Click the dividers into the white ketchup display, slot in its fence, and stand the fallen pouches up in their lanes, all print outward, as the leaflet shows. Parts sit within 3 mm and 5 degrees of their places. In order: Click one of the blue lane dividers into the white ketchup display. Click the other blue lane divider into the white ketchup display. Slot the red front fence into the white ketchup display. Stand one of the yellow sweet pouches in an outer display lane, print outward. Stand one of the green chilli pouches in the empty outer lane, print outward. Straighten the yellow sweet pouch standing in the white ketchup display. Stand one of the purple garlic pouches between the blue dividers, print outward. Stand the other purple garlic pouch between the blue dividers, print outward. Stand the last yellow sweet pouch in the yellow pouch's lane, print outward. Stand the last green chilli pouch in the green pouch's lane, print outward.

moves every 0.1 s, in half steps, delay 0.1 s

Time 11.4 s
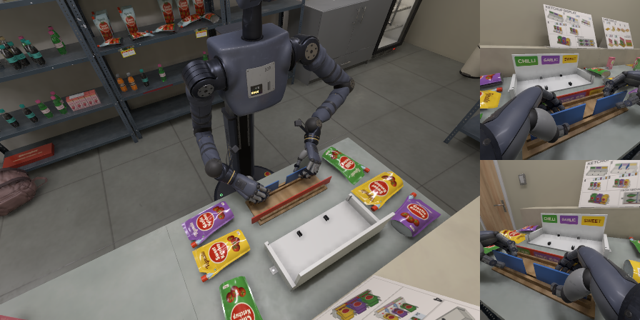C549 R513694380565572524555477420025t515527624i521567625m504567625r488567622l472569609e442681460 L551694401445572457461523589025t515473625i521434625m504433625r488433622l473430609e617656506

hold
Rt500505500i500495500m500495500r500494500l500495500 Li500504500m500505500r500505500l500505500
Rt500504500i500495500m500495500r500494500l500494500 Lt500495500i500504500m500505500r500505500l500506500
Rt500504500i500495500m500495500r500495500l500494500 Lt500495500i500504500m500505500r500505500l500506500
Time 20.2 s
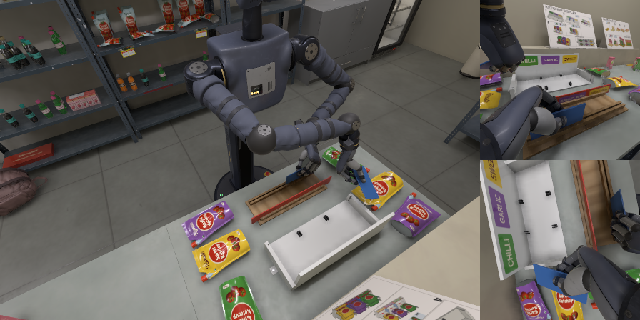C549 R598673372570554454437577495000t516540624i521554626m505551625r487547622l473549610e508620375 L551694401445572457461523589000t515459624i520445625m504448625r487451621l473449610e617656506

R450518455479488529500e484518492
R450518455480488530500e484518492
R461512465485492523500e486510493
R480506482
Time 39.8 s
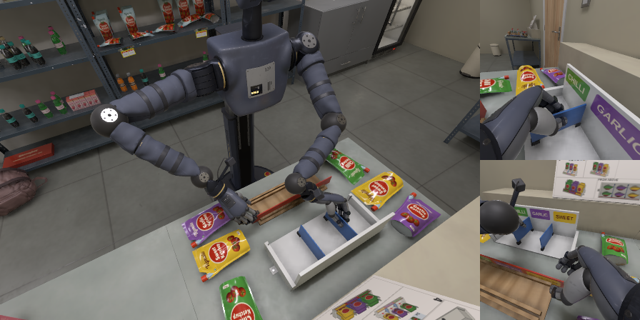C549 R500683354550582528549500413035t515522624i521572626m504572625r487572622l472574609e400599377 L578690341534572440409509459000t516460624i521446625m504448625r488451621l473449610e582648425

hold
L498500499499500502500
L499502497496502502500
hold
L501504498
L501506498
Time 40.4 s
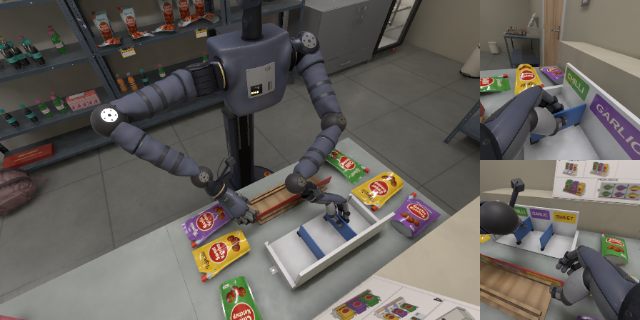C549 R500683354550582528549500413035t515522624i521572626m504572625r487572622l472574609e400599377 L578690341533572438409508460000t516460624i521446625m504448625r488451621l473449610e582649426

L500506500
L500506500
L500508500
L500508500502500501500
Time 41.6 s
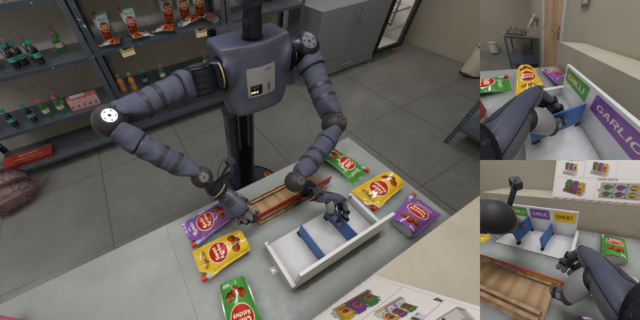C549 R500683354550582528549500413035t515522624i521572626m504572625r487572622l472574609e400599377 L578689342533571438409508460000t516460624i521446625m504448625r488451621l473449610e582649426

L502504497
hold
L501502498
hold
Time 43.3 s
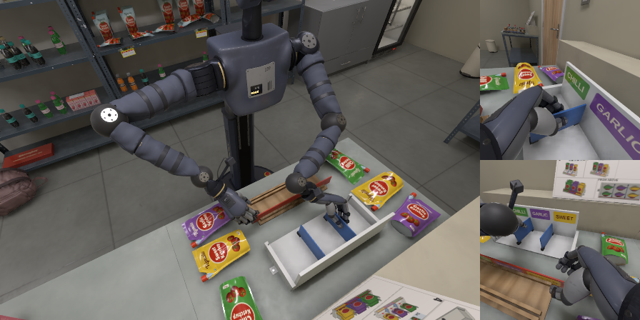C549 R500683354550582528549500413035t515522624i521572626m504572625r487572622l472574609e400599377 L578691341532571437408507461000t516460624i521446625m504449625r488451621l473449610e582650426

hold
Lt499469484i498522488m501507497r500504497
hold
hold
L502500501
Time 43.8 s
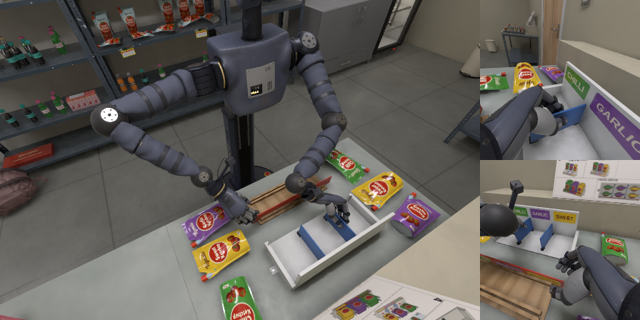C549 R500683354550582528549500413035t515522624i521572626m504572625r487572622l472574609e400599377 L578691341532570437408507461000t516460624i521446625m505448625r488451620l473449610e582649426

L501492503m500506497r501503499
L499488504
L496486507
L497492505
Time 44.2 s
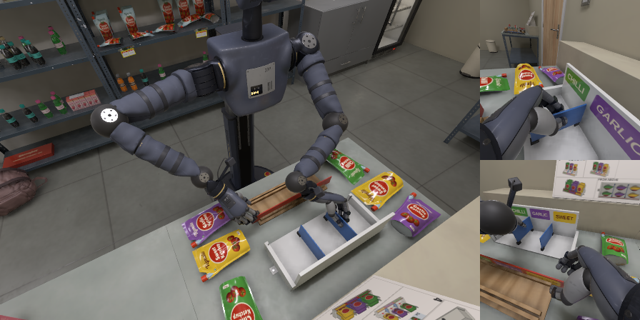C549 R500683353550582528549500413035t515522624i521572626m504572625r487572622l472574609e400599377 L578689341532571437408507461000t516460624i521446625m505448625r488450621l473449610e583649426

L500500500
L501504498
L499504497
L501502498
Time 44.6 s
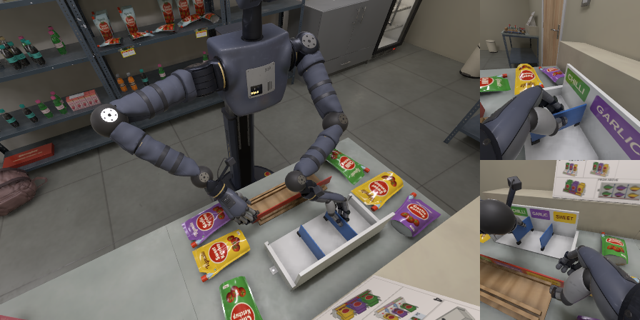C549 R500683353550582528549500413035t515522624i521572626m504572625r487572622l472574609e400599377 L578689341532571437408507461000t516460624i521446625m505448625r488450621l473449610e584649426

hold
hold
L500502500
hold
hold
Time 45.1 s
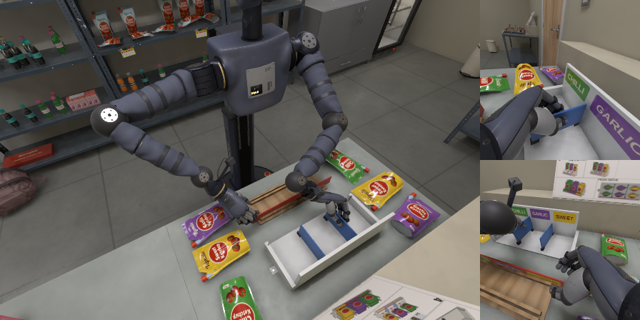C549 R500683354550582528549500413035t515522624i521572626m504572625r487572622l472574609e400599377 L578689341532571437408507461000t516460624i521446625m505448625r488450621l473449610e583649426

hold
L500500500501498503500
L501502498499496504500
L501504498
L501504498
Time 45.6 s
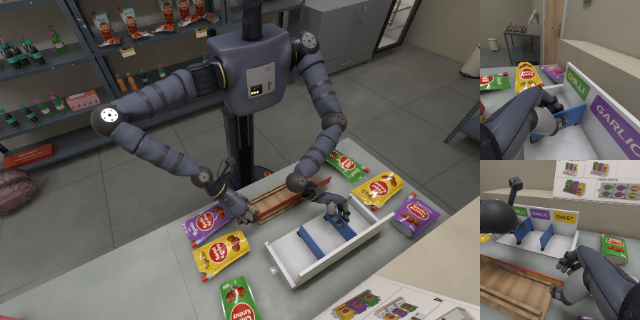C549 R500683354550582528549500413035t515522624i521572626m504572625r487572622l472574609e400599377 L578690341532571437409505459000t516460624i521446625m505448625r488450621l473449610e583649426

L501504498
L501506498
L501506498
L501506498
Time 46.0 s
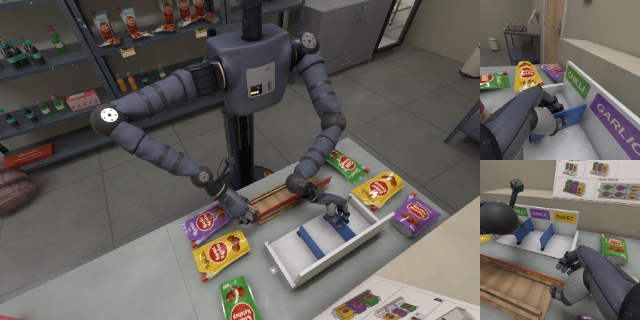C549 R500683354550582528549500413035t515522624i521572626m504572625r487572622l472574609e400599377 L578691340532571437409505459000t516460624i521446625m505448625r488450621l473449610e582649426

hold
hold
hold
L502510501502500501500
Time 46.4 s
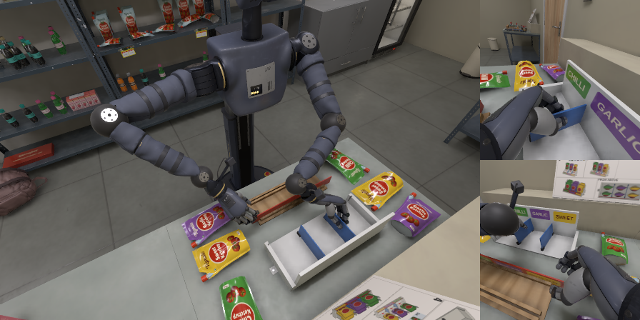C549 R500683354550582528549500413035t515522624i521572626m504572625r487572622l472574609e400599377 L578692340532571437409505459000t516460624i521446625m505448625r488450621l473449610e582649426

L502518501503500502500
L500520500
L500518500
L502518501
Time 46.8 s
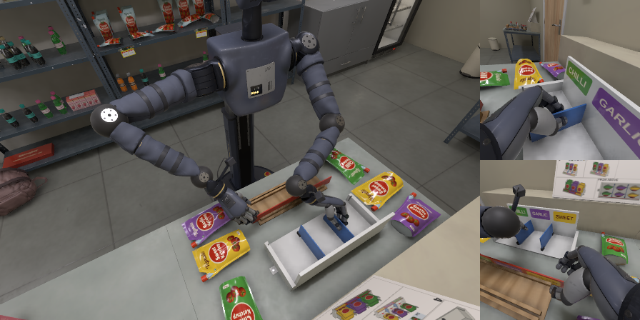C549 R500683354550582528549500413035t515522624i521572626m504572625r487572622l472574609e400599377 L578694340531572438409504459000t516460624i521446625m505448625r488451621l473449610e581650426

L502522501
L502524501t497469484m500507497
L502522501
L502516501t503466481i498517492m500509495r500502499
L503510499
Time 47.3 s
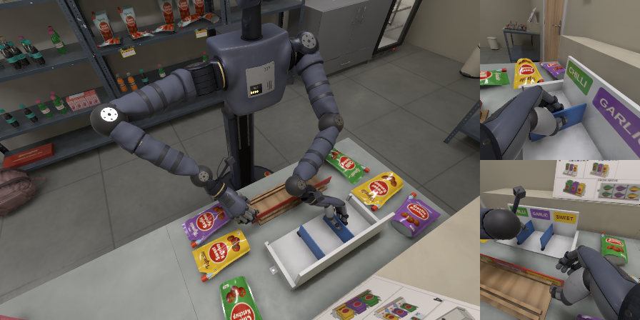C549 R499683354550582528549500413035t515522624i521572626m504572625r487572622l472574609e400599377 L578695340531571437409504459000t517460624i521446625m504448625r488451621l473449610e580651426

L503508499
hold
hold
L504500498
L504494498t500466482i493519491r501503499
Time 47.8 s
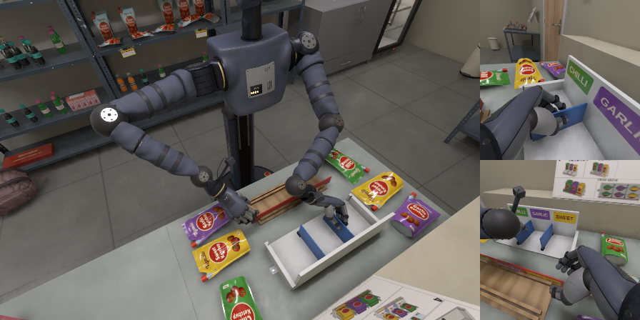C549 R500683354550582528549500413035t515522624i521572626m504572625r487572622l472574609e400599377 L578695341531572438409504459000t519459624i526446625m503449625r488451621l473449610e580651426

L504490498
L504490498
L501492498
L501496498
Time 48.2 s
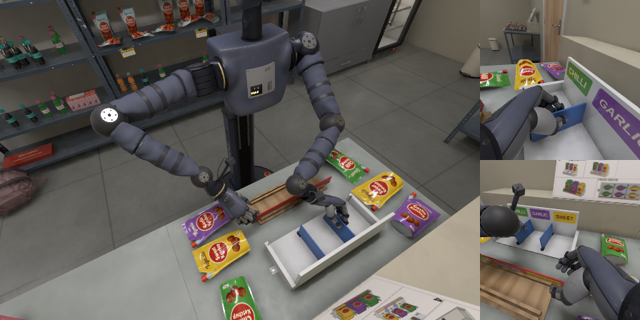C549 R500683354550582528549500413035t515522624i521572626m504572625r487572622l472574609e400599377 L578693341531573439409505460000t518458624i523445625m503448625r488451621l473449610e581650426

hold
hold
L501486498t500468483i497521490r500504498
L501474498e510484492
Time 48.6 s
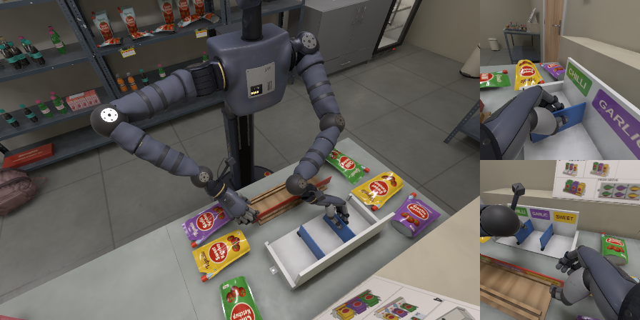C549 R500683354550582528549500413035t515522624i521572626m504572625r487572622l472574609e400599377 L578693341531573439409505459000t518458624i522444626m503448625r488451621l473449610e581650426

L502468501
L499472504
hold
L498500503
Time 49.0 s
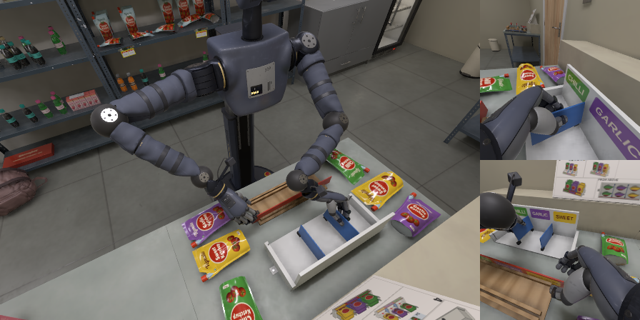C549 R500683353550582528549500413035t515522624i521572626m504572625r487572622l472574609e400599377 L578687341531573438409504460000t518458624i521444626m503448625r487452620l473449610e583648426

hold
L499504502
hold
hold
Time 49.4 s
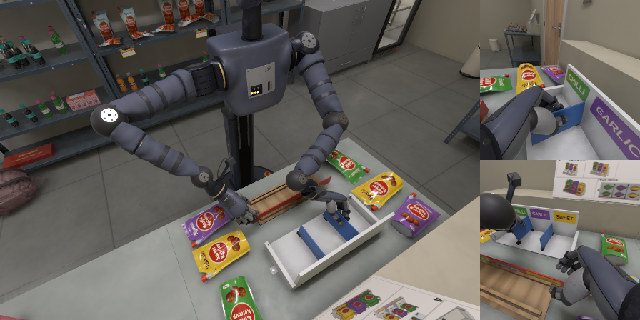C549 R500683354550582528549500413035t515522624i521572626m504572625r487572622l472574609e400599377 L578688341531573438409505459000t518458624i521444626m503448625r487452620l473449610e583648426

hold
L499500502503502492500t499469483i499522489
L497502501504504483500
L497502501504504479500
L497502501504504479500
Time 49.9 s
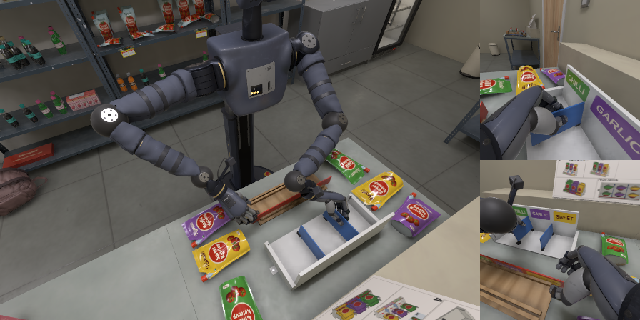C549 R500683354550582528549500413035t515522624i521572626m504572625r487572622l472574609e400599377 L577688342534572439409511461000t517458623i520444625m503449625r488453620l473449610e582648425

L496502502506504480500
L498504503505504482500
L500504500503502488500
L501506498
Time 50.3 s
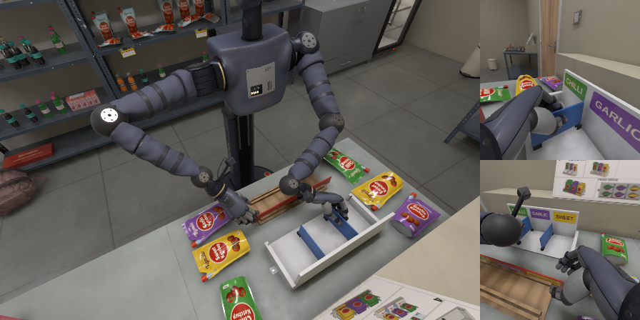C549 R500683354550582528549500413035t515522624i521572626m504572625r487572622l472574609e400599377 L577689342543568441410526464000t517458623i519444625m503449625r488453620l473449610e579648424

L502504497
Lt498469483i500523489m502509495r501501500
L500502500
hold
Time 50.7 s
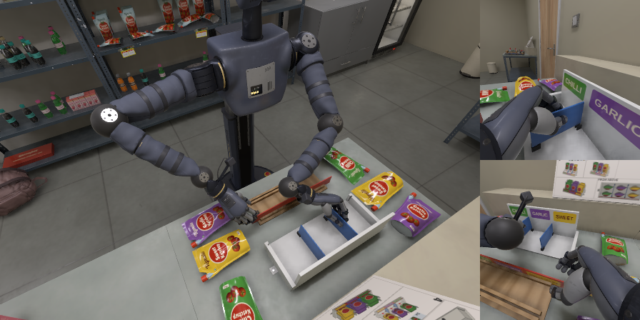C549 R500683353550582528549500413035t515522624i521572626m504572625r487572622l472574609e400599377 L578690341544568441411528465000t517458623i520444625m503449625r488453620l473449610e578648424

hold
hold
Lm500508496
hold
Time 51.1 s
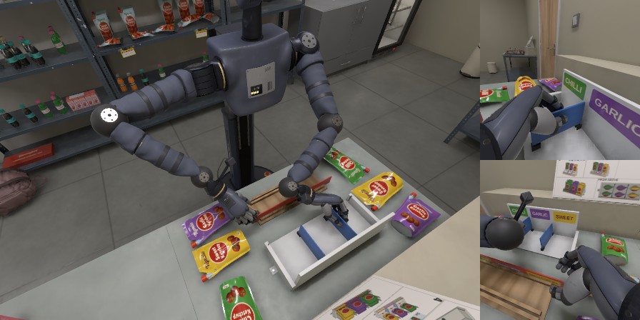C549 R500683354550582528549500413035t515522624i521572626m504572625r487572622l472574609e400599377 L578690341544568441411528465000t517458624i521444626m505448625r488452621l473449610e578648424

hold
L502500497501500503500
L503500495502500504500
L503502495502498504500
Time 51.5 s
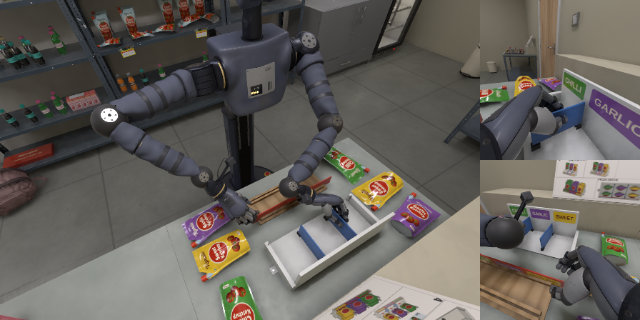C549 R500683354550582528549500413035t515522624i521572626m504572625r487572622l472574609e400599377 L578690341543568441410527465000t517458624i521444626m505448625r488452621l473449610e578648424

hold
L501504498
L501506498
L501508498
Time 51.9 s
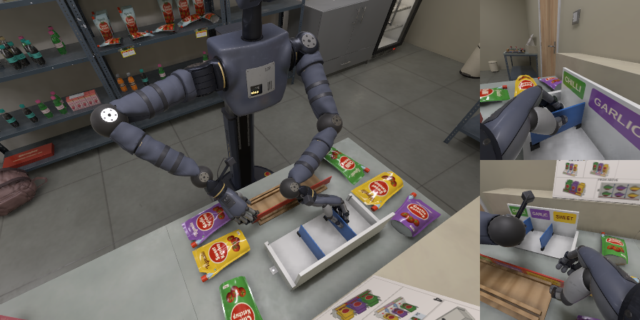C549 R500683354550582528549500413035t515522624i521572626m504572625r487572622l472574609e400599377 L578691341543569442410526464000t517458624i521444626m505448625r488452621l473449610e577648423

L501508498
hold
Lt497470483m500509495
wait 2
L500500500
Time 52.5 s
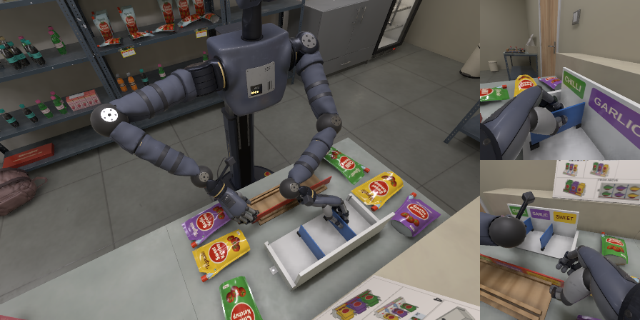C549 R500683354550582528549500413035t515522624i521572626m504572625r487572622l472574609e400599377 L578691341543569442410526464000t517458623i521444626m503448625r488452621l473449610e577648424

L499494502
L499488504
L497486508498500499500
hold
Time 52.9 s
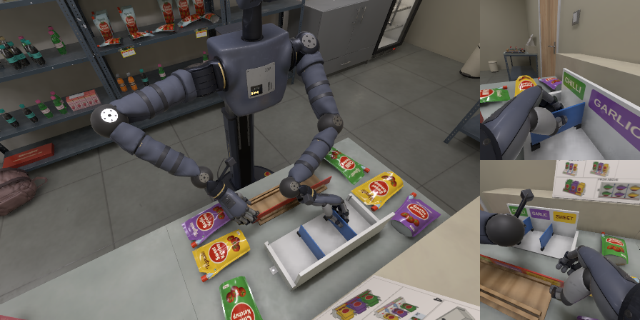C549 R500683353550582529549500413035t515522624i521572626m504572625r487572622l472574609e400599377 L578689341543569442410526464000t517458623i521444626m503448625r488452621l473449610e578648424

L500500500
L502504497
L499504497
L500502500502500501500
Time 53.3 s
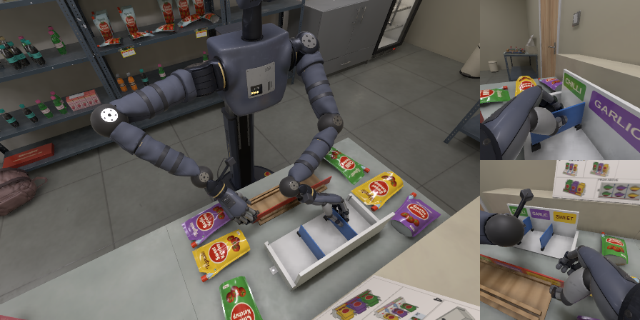C549 R500683353550582528549500413035t515522624i521572626m504572625r487572622l472574609e400599377 L578689341543569442410526464000t517458623i521444626m503448625r488452621l473449610e578648424

hold
L502500501t497470484i498523488r500503499
hold
hold
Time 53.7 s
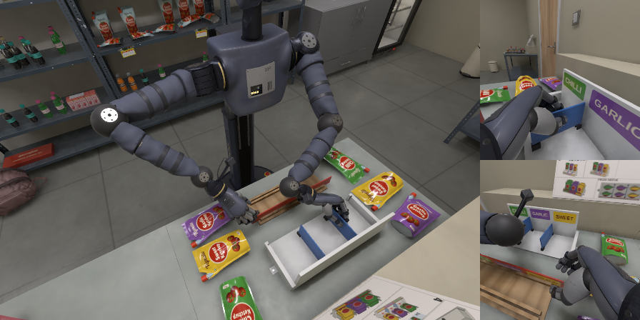C549 R500683354550582528549500413035t515522624i521572626m504572625r487572622l472574609e400599377 L578690341543569442410526464000t517458623i522444625m503448625r488452621l473449610e578648424

L500500500
L500500500r501505498
hold
hold
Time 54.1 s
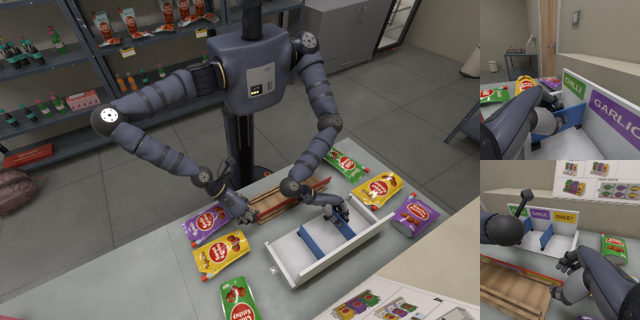C549 R500683354550582528549500413035t515522624i521572626m504572625r487572622l472574609e400599377 L578690341543569442410526464000t517459624i522445625m503448625r488452622l473449610e578648424

L501500498499496502500
L501502498498492503500e489492491
L501504498498494503500
L501504498
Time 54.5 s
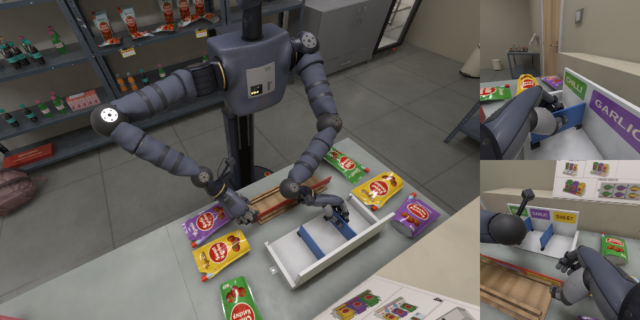C549 R500683354550582528549500413035t515522624i521572626m504572625r487572622l472574609e400599377 L578690341544569443411524461000t517459624i522445625m503448625r488452622l473449610e577648423

L501504498
L501504498
L501506498
L501508498502500501500
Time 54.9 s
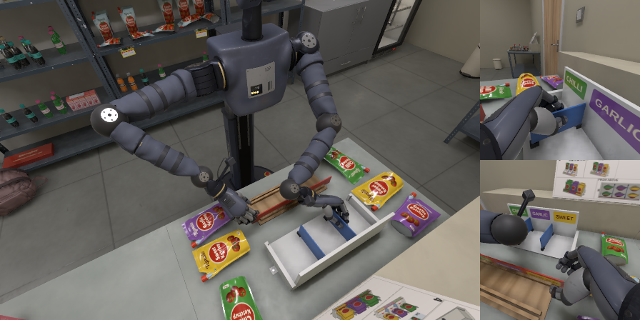C549 R500683354550582528549500413035t515522624i521572626m504572625r487572622l472574609e400599377 L578691341544570443411524461000t517459624i522445625m503448625r488452621l473449610e576647423

hold
hold
hold
L500500500
L500492500
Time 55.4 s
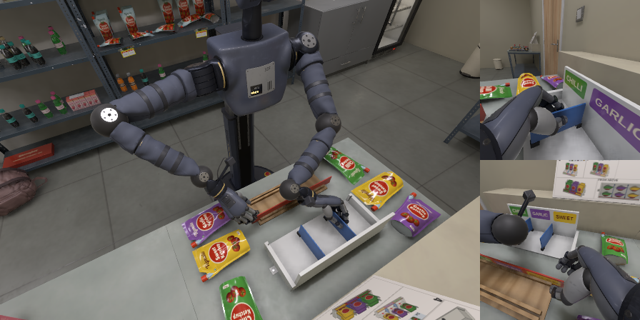C549 R500683354550582528549500413035t515522624i521572626m504572625r487572622l472574609e400599377 L578691341544570444411524461000t517459624i522445625m503448625r488452621l473449610e576647423

L499488504498500499500
L497486508
hold
L500500500
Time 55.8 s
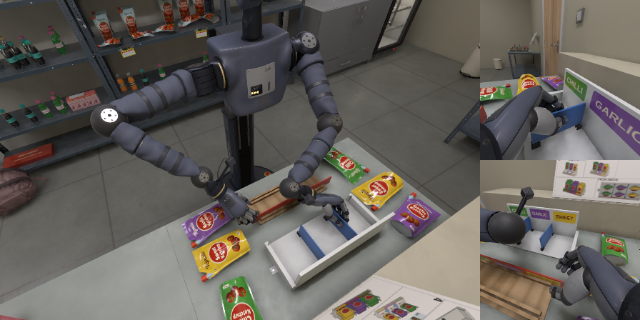C549 R500683353550582528549500413035t515522624i521572626m504572625r487572622l472574609e400599377 L578689341544570443411524461000t517459624i522445625m503448625r488452622l473449610e577647423

L502504497
Lt496470484i497523488r501505497
L501502498
hold
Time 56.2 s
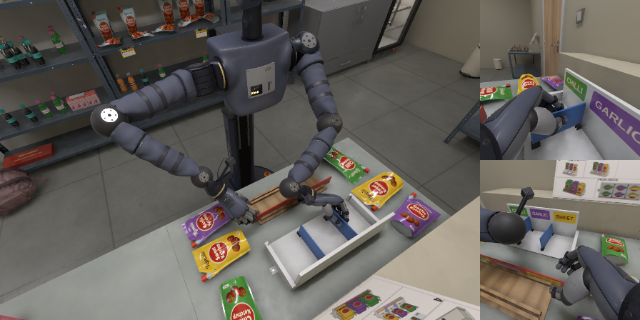C549 R500683353550582528549500413035t515522624i521572626m504572625r487572622l472574609e400599377 L578689341544570443411524461000t517459624i522445625m503448625r488452622l473449610e577647423

hold
hold
hold
L500502500499502502500
hold
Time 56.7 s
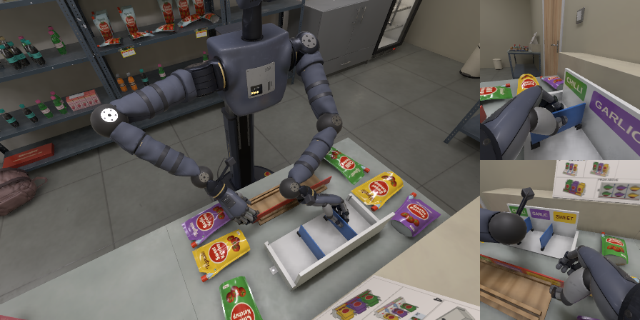C549 R500683353550582528549500413035t515522624i521572626m504572625r487572622l472574609e400599377 L578690341544570443411524461000t517459624i522445625m503449625r488452621l473449610e577647423

L503504499
L501504498498502499500
L501504498
L500506500500500500500
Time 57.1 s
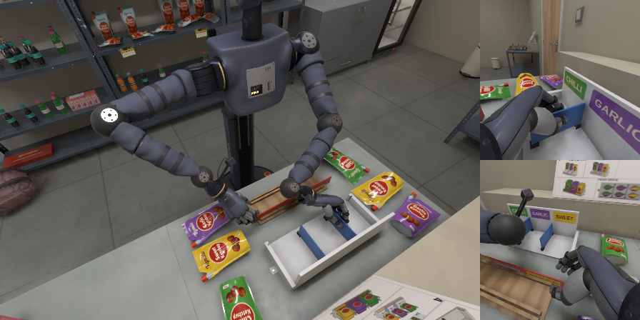C549 R500683354550582528549500413035t515522624i521572626m504572625r487572622l472574609e400599377 L578691341543569442411523462000t517459624i522445625m503449625r488452621l473449610e577648423

L502506501
L500508500
hold
hold
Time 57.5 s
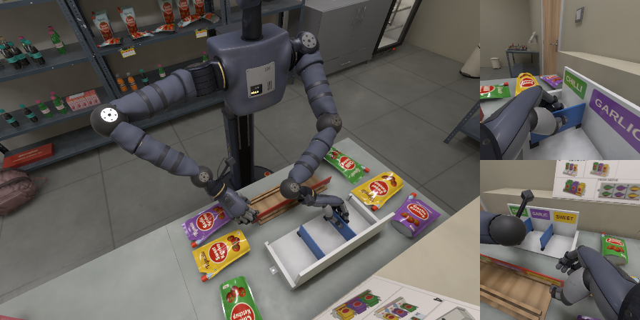C549 R500683354550582528549500413035t515522624i521572626m504572625r487572622l472574609e400599377 L578691341543569442411523462000t517459624i522445625m503449625r488452621l473449610e577648423

hold
L502500501
L501494503
L497488505
L496486507
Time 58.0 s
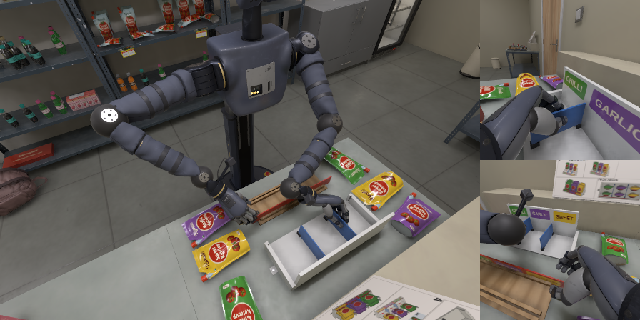C549 R500683353550582528549500413035t515522624i521572626m504572625r487572622l472574609e400599377 L578690341543569442411523462000t517459624i522445625m503449625r488452621l473449610e577648423

hold
L502500501
L502504497
hold
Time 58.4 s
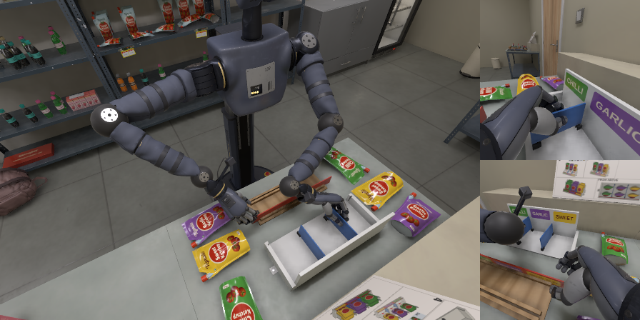C549 R500683354550582528549500413035t515522624i521572626m504572625r487572622l472574609e400599377 L578689342543569442411523462000t517459624i522445625m503449625r488452621l473449610e578648424

L501502498
hold
hold
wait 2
L500502500497500501500
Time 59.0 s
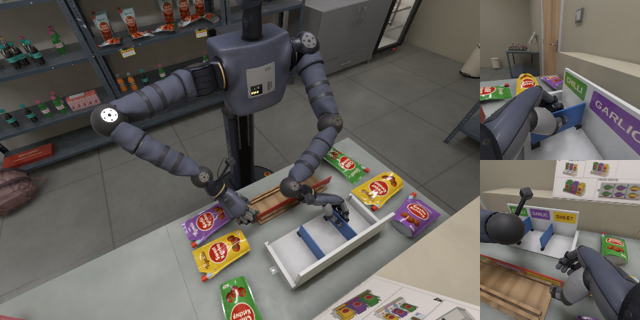C549 R500683354550582528549500413035t515522624i521572626m504572625r487572622l472574609e400599377 L578690341543569442411523462000t517459624i522445625m503449625r488452621l473449610e578648423

L501504498496500502500
L503504499t495470484i498524487m501508496r501506497
L503504499
L501506498
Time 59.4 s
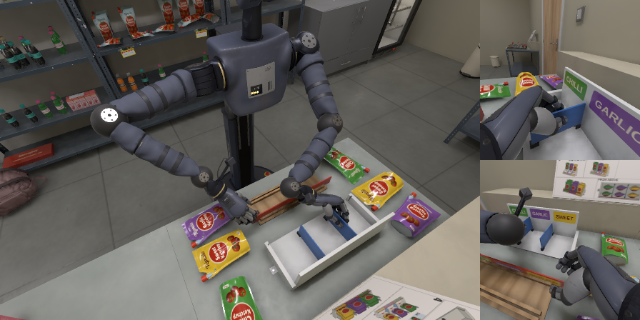C549 R500683354550582528549500413035t515522624i521572626m504572625r487572622l472574609e400599377 L578690341542569441410522461000t517459624i521445625m503449625r488452621l473449610e578648424

L498506499
L500506500500502500500
L500508500
hold
